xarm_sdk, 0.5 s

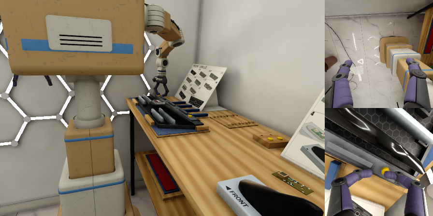R 429 -464 41, 2 1 -100, 88 47 2, 24, tips 0 -22 130, 0 18 127. L 255 258 171, 0 0 -100, 0 -100 0, 126, tips 0 75 146, 0 -74 147. Base. Camera -816 -36 328, 91 -32 -27, -33 -94 3
right.set_servo_cartesian([428.6, -463.9, 40.8, 178.7, 0.3, 118.1])
right.set_gripper_position(161)
right.move_thumb(0.0, -22.4, 130.0)
right.move_index(0.0, 18.2, 127.1)
left.set_servo_cartesian([254.6, 258.3, 170.6, 180.0, 0.1, 0.0])
left.set_gripper_position(850)
left.move_thumb(0.0, 74.6, 146.0)
left.move_index(0.0, -74.1, 146.5)
base.move(0.0, 0.0, 0.0)

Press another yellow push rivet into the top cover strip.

right.set_servo_cartesian([382.5, -447.6, 74.0, 180.1, 0.1, 118.3])
right.set_gripper_position(238)
right.move_index(0.0, 27.6, 135.7)
left.set_servo_cartesian([255.6, 255.8, 171.1, 180.1, 0.2, 0.0])
